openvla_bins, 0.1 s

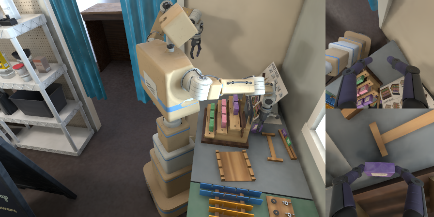R 640 122 1295, 8 77 64, -61 54 -58, 69, tips 0 -43 146, 0 42 147. L 253 -407 1526, 5 75 66, 71 -49 50, 34, tips 0 26 146, 0 -25 147. Base. Camera 1813, -8 -77 -64

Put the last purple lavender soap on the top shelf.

125 126 129 128 128 128 109 128 128 128 128 128 128 128 128 128 128 128 128 69 128 128 128 128 128 128 128 128 128
